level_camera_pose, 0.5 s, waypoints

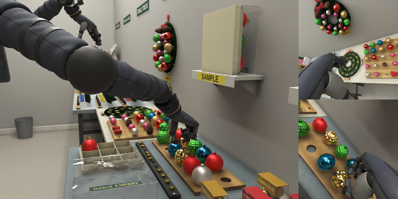R 110 308 840, 0 100 0, 83 0 56, 2, tips 17 34 106, 18 58 108, 7 44 69, -10 41 61, -21 40 55. L -292 -50 1285, 0 100 0, -73 0 -69, 96, tips 15 12 123, 21 -106 124, 4 -106 125, -13 -107 122, -28 -104 102. Base. Camera 377, 0 18 98, 100 0 0
R528577460500600500583500556002t500500500i500500500m500500500r500500500l500500500 L427487571500600500427500431096t500500500i500500500m500500500r500500500l500500500 B500500500

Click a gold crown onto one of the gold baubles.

R529579460500600500582500558000t500501499i500497499r500499501l501500501 L427487571500600499428499431096
